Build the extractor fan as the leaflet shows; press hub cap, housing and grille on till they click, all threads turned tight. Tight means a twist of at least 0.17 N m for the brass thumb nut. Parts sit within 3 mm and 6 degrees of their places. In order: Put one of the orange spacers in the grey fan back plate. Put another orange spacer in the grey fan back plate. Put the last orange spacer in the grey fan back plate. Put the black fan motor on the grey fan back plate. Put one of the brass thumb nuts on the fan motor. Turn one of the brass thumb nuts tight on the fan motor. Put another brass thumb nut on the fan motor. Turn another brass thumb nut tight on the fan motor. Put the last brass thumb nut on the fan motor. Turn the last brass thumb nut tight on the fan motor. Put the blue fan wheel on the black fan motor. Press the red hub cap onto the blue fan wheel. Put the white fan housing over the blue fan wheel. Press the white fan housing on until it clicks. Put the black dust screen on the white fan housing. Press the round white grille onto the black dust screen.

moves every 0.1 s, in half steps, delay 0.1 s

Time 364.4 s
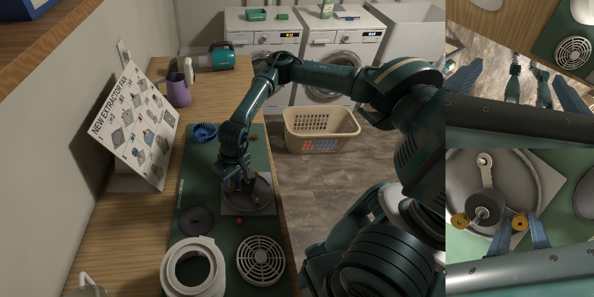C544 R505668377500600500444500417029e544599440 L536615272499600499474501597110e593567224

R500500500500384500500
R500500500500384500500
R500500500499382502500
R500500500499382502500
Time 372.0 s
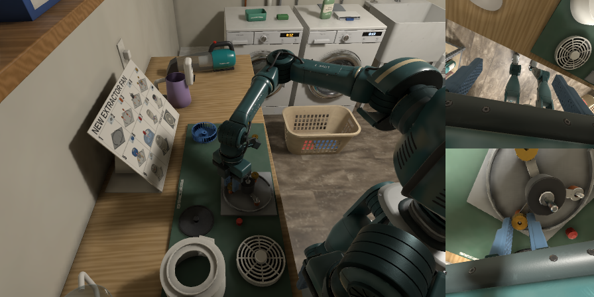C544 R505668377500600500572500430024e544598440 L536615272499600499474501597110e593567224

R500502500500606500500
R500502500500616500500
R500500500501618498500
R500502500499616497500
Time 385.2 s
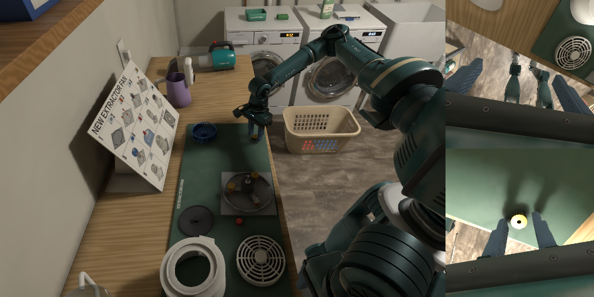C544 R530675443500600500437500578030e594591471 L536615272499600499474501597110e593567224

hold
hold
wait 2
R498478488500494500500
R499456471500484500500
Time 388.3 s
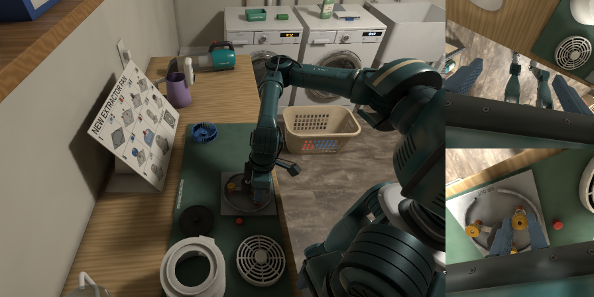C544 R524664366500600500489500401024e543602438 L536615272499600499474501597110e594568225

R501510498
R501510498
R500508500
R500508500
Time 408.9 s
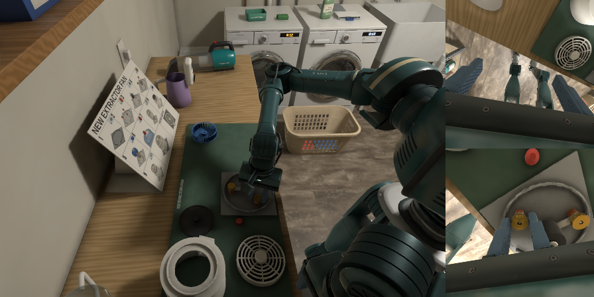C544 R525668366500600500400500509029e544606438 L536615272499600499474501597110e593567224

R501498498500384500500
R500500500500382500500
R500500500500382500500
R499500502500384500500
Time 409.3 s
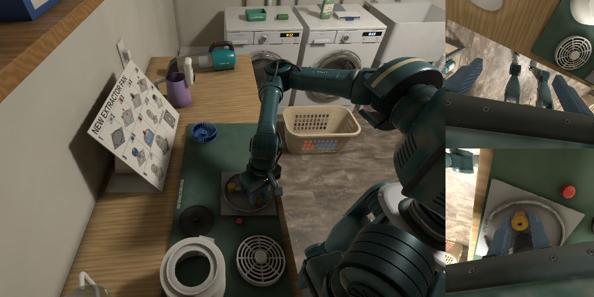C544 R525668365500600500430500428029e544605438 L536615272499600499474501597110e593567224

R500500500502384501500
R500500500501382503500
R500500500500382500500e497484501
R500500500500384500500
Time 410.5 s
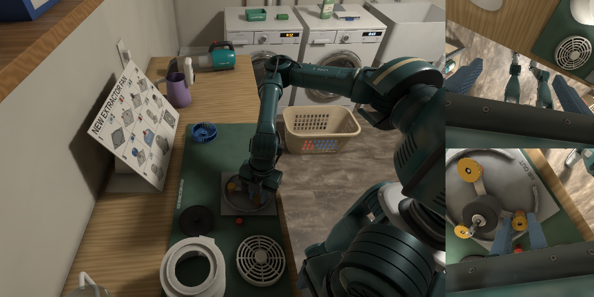C544 R525668366501600500588499452024e543602438 L536615272499600499474501597110e593567224

R500500500500594500500
R500500500500612500500e500500500
R500500500500616500500
R500500500500618500500
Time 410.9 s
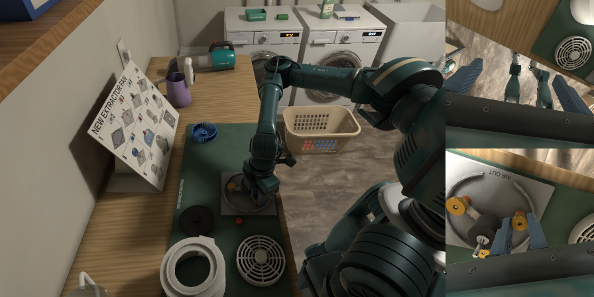C544 R525668366500600500528500404024e543602438 L536615272499600499474500597110e594567224

R500500500500618500500
R500500500500618500500
R500500500498616499500
R500500500498616499500
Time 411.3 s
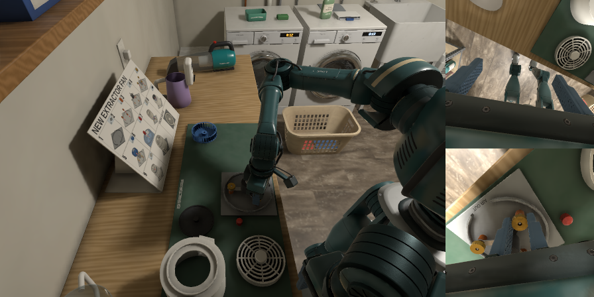C544 R525668365500600500443500418024e544605438 L536615272499600499474500597110e593567224

R499500502498618499500
R499500502500618500500e501500503
R500500500500618500500
R500500500498618499500
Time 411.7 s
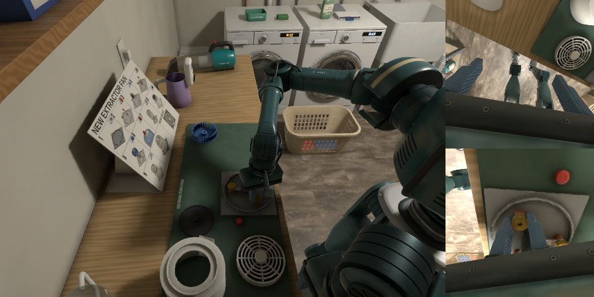C544 R525668366500600500400500493024e544606438 L536615272499600499474500597110e593567224

R500500500498616499500
R500500500501616498500
R500500500501618498500
R500500500498618499500
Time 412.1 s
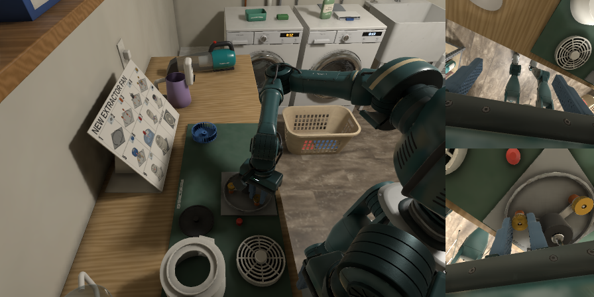C544 R524668366500600500432500574024e544609438 L536615272499600499474501597110e593567224

R500500500498616499500e502504501
R500500500498616499500
R500500500498618499500
R500500500498618499500
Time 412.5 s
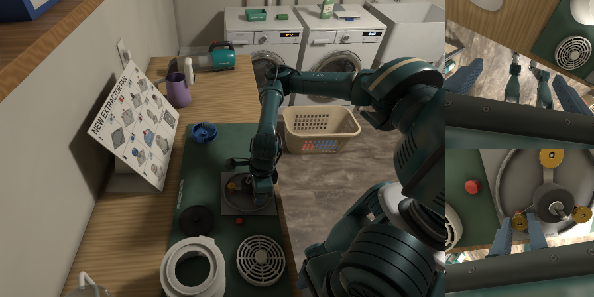C544 R524668366500600500515500599024e545610438 L536615272499600499474500597110e593567224

R501500498498618499500
R501500498500618500500
R501500498498616499500
R500500500498616499500e503506499
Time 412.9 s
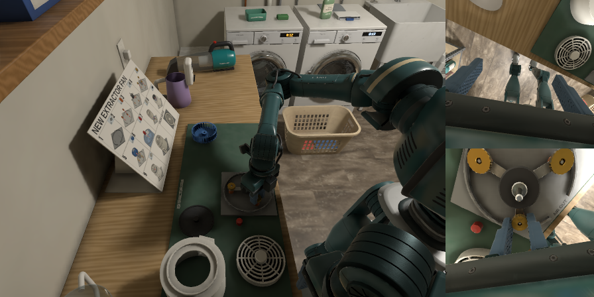C544 R525668366500600500586500551024e546614438 L536615272499600499474501597110e593567224

R500500500498610499500
R500500500500568500500
R500500500500524500500
hold
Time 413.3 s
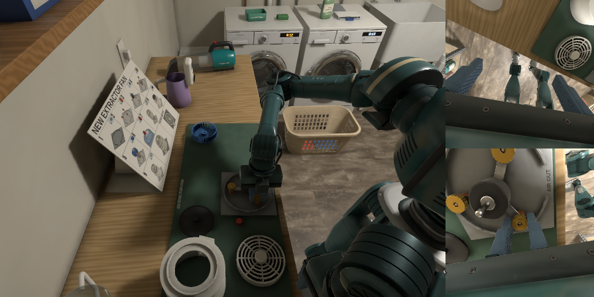C544 R525668366500600500600500500024e546614438 L536615272499600499474501597110e593567224

hold
R500500500500498500510
R500500500500498500505
R500500500500500500500
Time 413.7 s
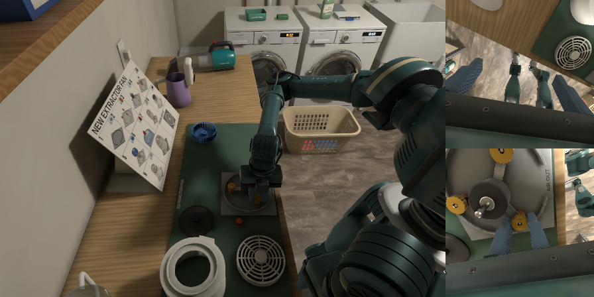C544 R525669366500600500600500501034e546614438 L536615272499600499474501597110e593567224

hold
R500500500500492500500
R500500500500454500500
R500500500500412500500
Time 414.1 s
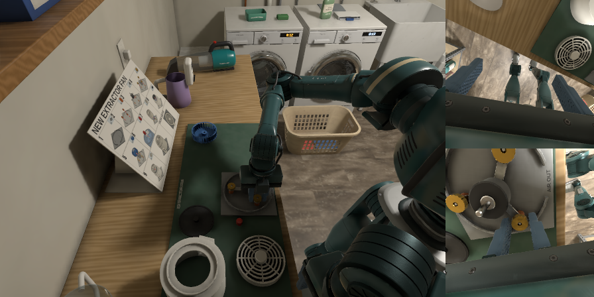C544 R525669366500600500599500516029e546614438 L536615272499600499474501597110e593567224

R500498500500394500500
R500500500502392501500
R500500500502390501500e494482499
R500500500500390500500
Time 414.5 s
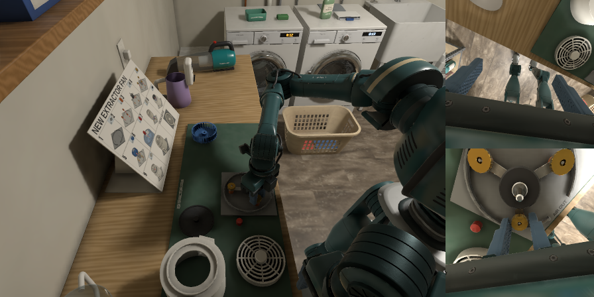C544 R525668366500600501556500583029e545611438 L536615272499600499474501597110e593567224

R500500500500392500500
R500500500500390500500
R500500500500390500500
R500500500500390500500
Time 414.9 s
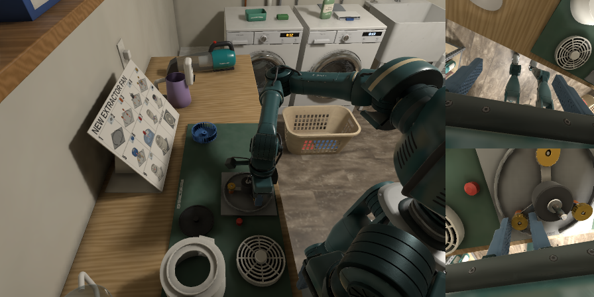C544 R525668366500600500476500597029e545610438 L536615272499600499474501597110e593567224

R500500500500390500500
R500500500499392502500
R500500500499392502500e497484501
R500500500500390500500
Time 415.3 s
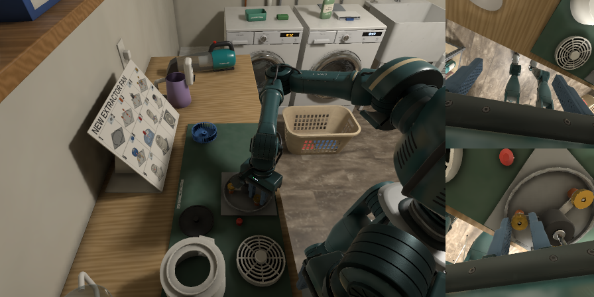C544 R525668366500600500412500548029e544607438 L536615272499600499474501597110e593567224

R500500500500390500500
R500500500500390500500
R500500500502390501500
R501500498500390500500
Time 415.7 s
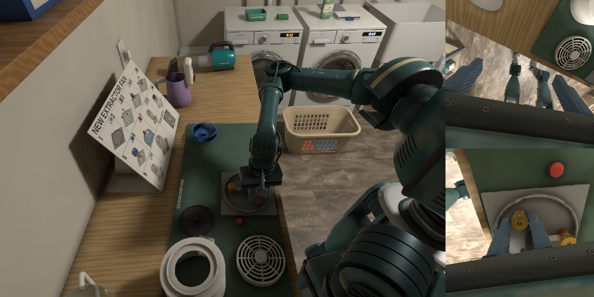C544 R525668366500600500406500467029e544606438 L536615272499600499474501597110e593567224

R501500498500390500500
R500500500499392502500e498490499
R500500500499392502500
R499500502500398500484
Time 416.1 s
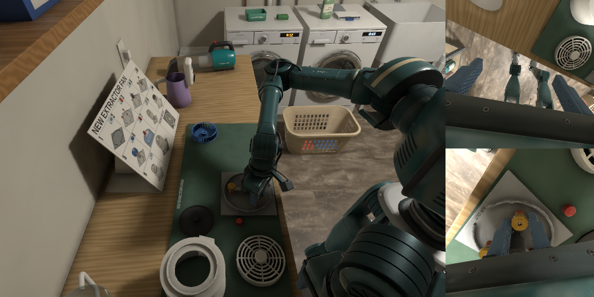C544 R525668365500600499461499408029e544604438 L536615272499600499474501597110e593567224

R500500500500436500500
R500500500500478500500
hold
R500500500500508500500
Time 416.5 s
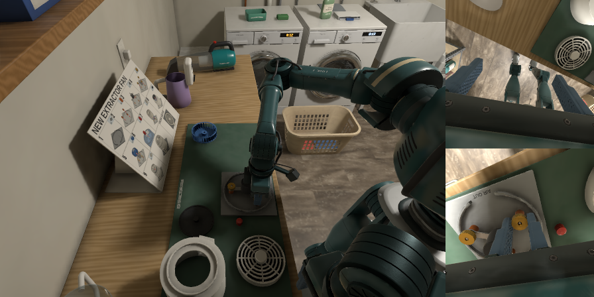C544 R525668366500600499489499401024e544604438 L536615272499600499474501597110e593567224

R500500500500548500500
R500500500500592500500
R500500500501610498500e500502500
R500500500501614498500
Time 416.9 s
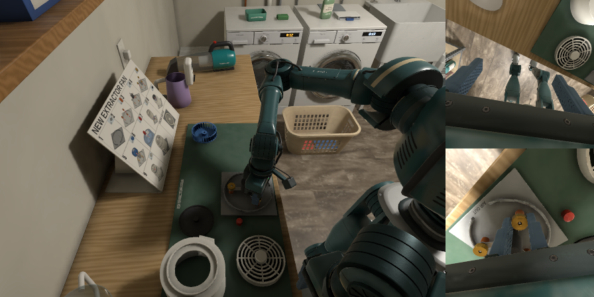C544 R525668366500600500437500422024e544605438 L536615272499600499474501597110e593567224

R500500500500614500500
R500500500500614500500
R500500500500614500500
R500500500498614499500
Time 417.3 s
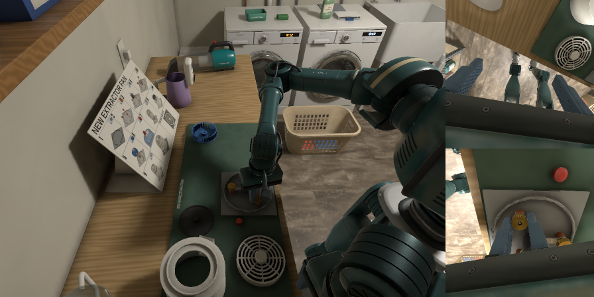C544 R525668366500600500400500498024e544607438 L536615272499600499474501597110e593567224

R500500500498614499500e501504498
R500500500499614497500
R500502500499614497500
R500506500500614500500
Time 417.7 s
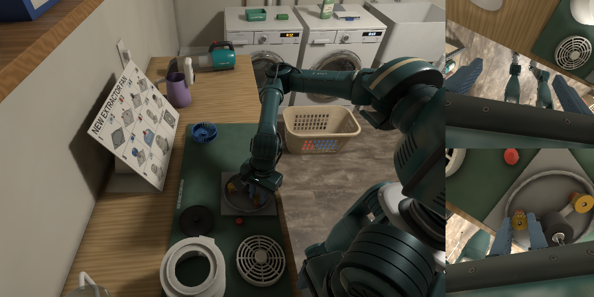C544 R525669366500600500434500575024e545608438 L536615272499600499474500597110e594567224

R500508500500614500500
R500512500498614499500
R500512500498614499500e503510499
R500512500499610497500e501508498
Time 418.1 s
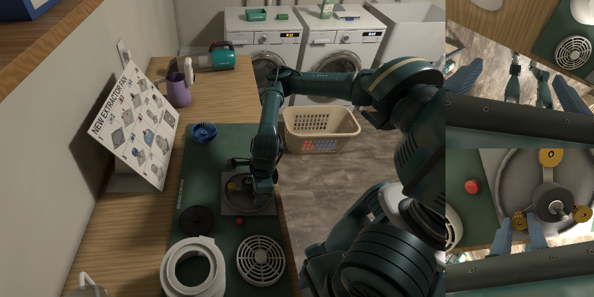C544 R525669366499600500515500599024e545611438 L536615272499600499474500597110e593567224

R500512500499594497500
R500512500500576500500
R500512500500564500500
R500512500499556497500
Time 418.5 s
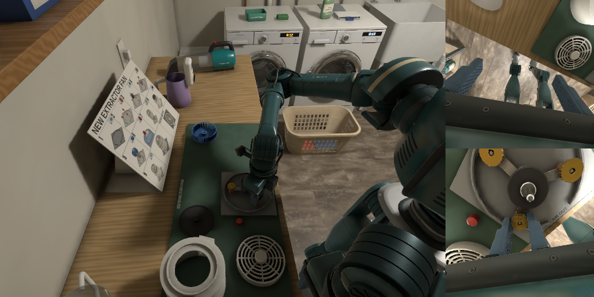C544 R525669365499600501569500573024e545612438 L536615272499600499474500597110e593567224

R500512500499548497500
R500510500500542500500
R500508500500536500500
R500508500500530500500
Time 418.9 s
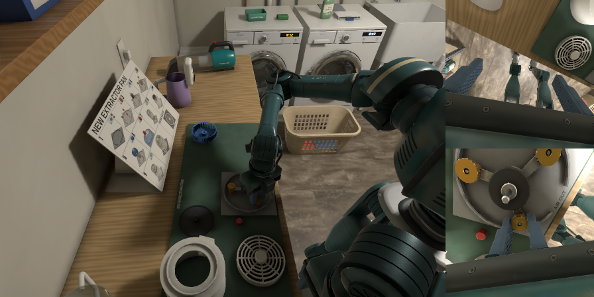C544 R525669365500600500588500547024e546614438 L536615272499600499474500597110e593567224

R500508500500518500500
hold
hold
R499502502500498500500
R499496502500496500510
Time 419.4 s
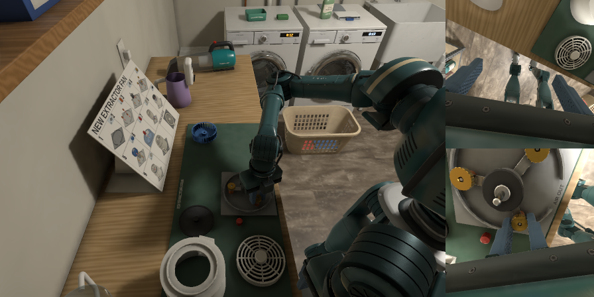C544 R525669365499600501592500540024e546614438 L536615272499600499474500597110e593567224

R500494500500496500505
hold
R500500500
hold
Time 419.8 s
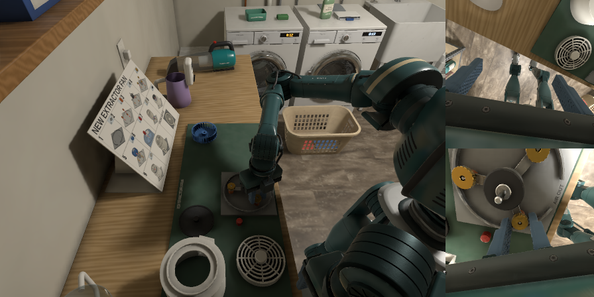C544 R525668366499600500591500542029e546614438 L536615272499600499474501597110e593567224

hold
hold
R502482501
R500462500
R499434502
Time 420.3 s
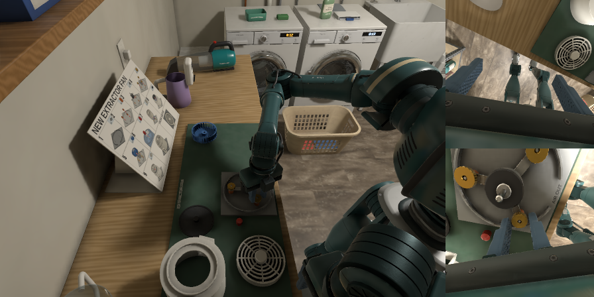C544 R525664366499600500591500542029e545612438 L536615272499600499474501597110e593567224

R496416509500500500506e493460506
R484424532501496498500
R470446554501490498500
R458476576500486500500
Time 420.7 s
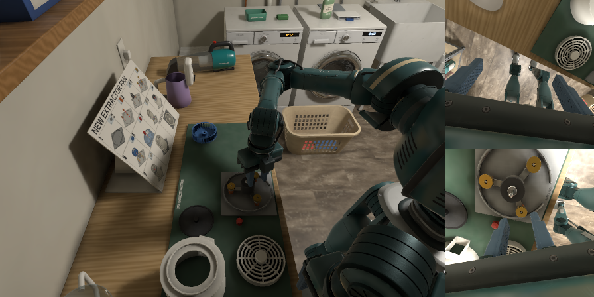C544 R521649372500600500589500545035e546605442 L536615272499600499474500597110e593567224

R450500590500482500500
R448514595500482500500
R448516595500482500500
R448516595500482500500
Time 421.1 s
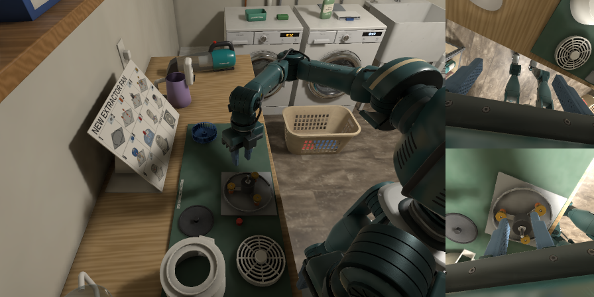C544 R510650393500600500582500557035e556602452 L536615272499600499474500597110e594567224

R448516595502482501500
R448514595501484503500
R446514594499484502500
R448516595500482500500
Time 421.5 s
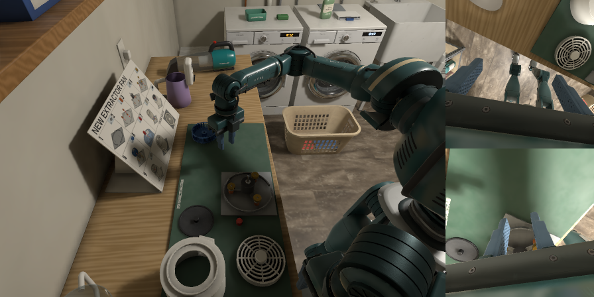C544 R498654414500600500574500567035e561601457 L536615272499600499474500597110e594567224

R448516595502482501500
R446514594501482503500
R447514592501482503500e489498491
R449518587502482501500e481500483
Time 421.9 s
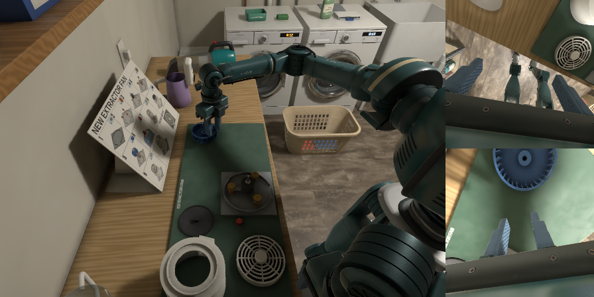C544 R487657435500600500565500576035e560602456 L536615272499600499474500597110e594567224

R455522579502482501500e476506479
R466530557e480508480
R479534534502496501500
R490524513
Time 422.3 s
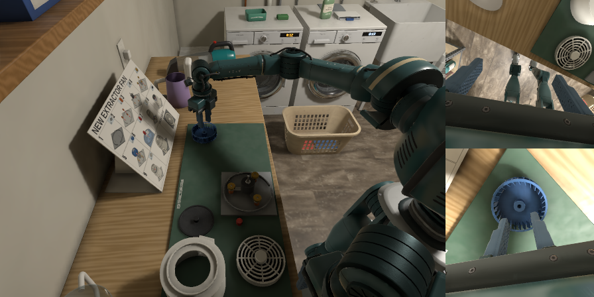C544 R480663449500600500558500581035e555603451 L536615272499600499474501597110e594567224

hold
hold
hold
R499516497
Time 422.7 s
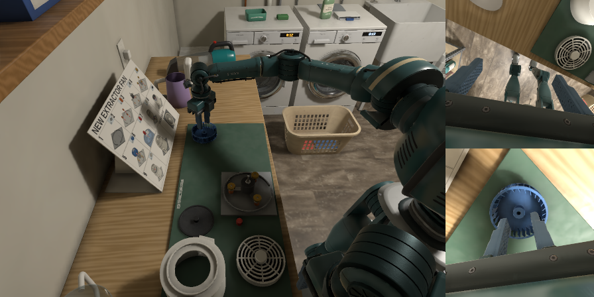C544 R480664449500600501558499582035e555603451 L536615272499600499474500597110e593567224

R500530496
R500534496
R501530498
R501530498
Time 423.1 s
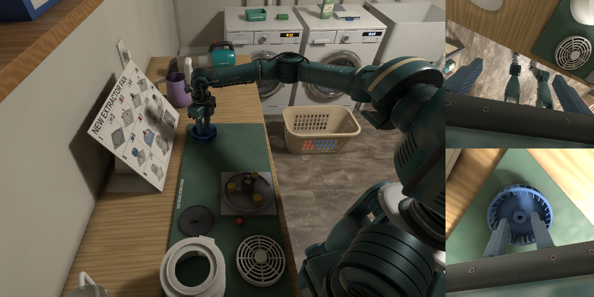C544 R480671448500600501558499582035e554606450 L536615272499600499474501597110e593567224

R500526500499500502479
R500516500
hold
R499500497498500499500
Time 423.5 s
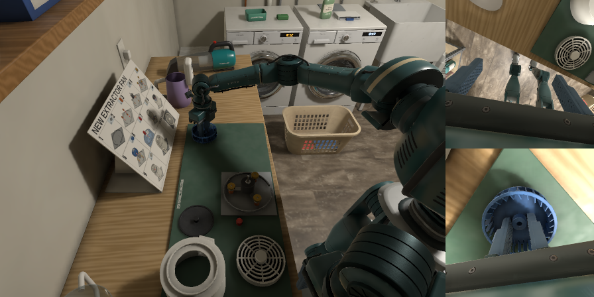C544 R480675449500600500558500582021e554607450 L536615272499600499474501597110e593567224

hold
hold
R500500500500500500491
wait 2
R507478488
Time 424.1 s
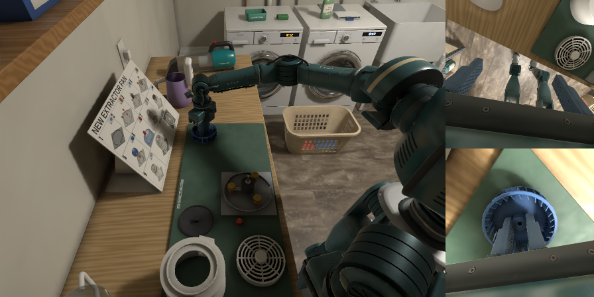C544 R480675448500600500558500582021e554607450 L536615272499600499474501597110e593567224

R516456472
R530450446
R544456423
R549462412
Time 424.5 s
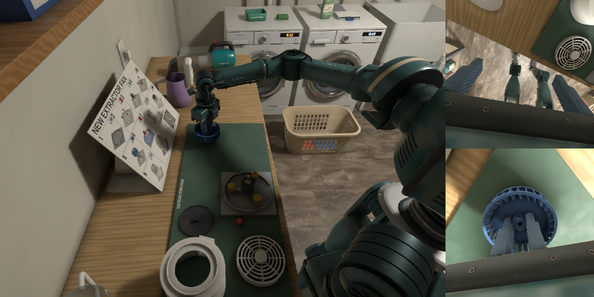C544 R486665437499600500558500582021e559604455 L536615272499600499474501597110e593567224

R550464410
R550464410
R548464410
R548466410
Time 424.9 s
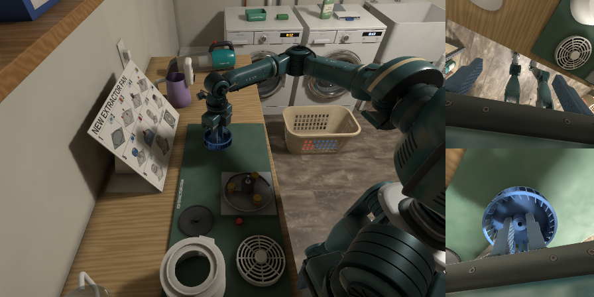C544 R496657417499600500558500581021e561602457 L536615272499600499474501597110e593567224

R550466410
R550466410
R548464410e471494476
R548464410
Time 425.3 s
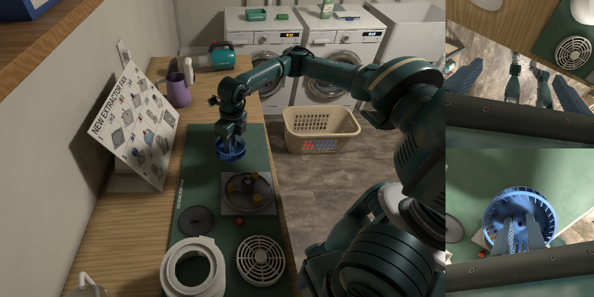C544 R507649397499600500558501581021e557601454 L536615272499600499474501597110e593567224

R547468412
R543484421
R535502435
R523524458
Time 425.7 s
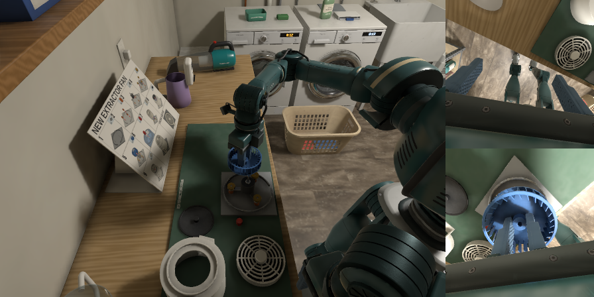C544 R516646380500600500558500581021e550602446 L536615272499600499474501597110e593567224

R511538479
R505528493
R501510498
hold
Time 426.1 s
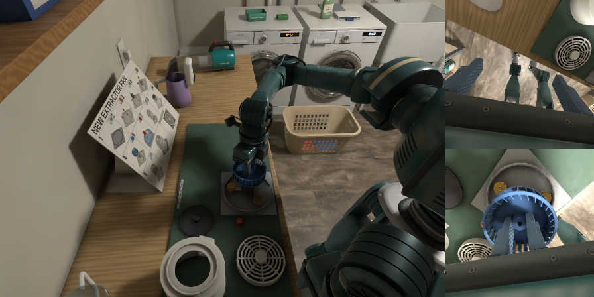C544 R518651377500600499558501581021e549605445 L536615272499600499474501597110e593567224

hold
hold
R500504500
R499508502
R499510502
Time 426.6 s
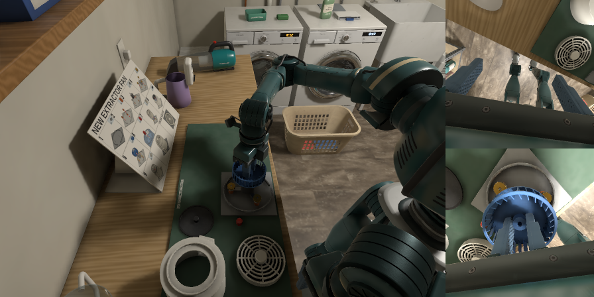C544 R518652377500600500558501581021e549605445 L536615272499600499474501597110e593567224

R500510500
R500510500
R500512500
R500512500
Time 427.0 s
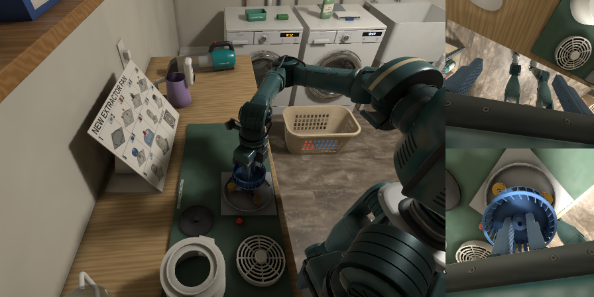C544 R518654377500600499558501581021e550606445 L536615272499600499474500597110e594567224

R500510500
R500510500
R500510500
R500510500
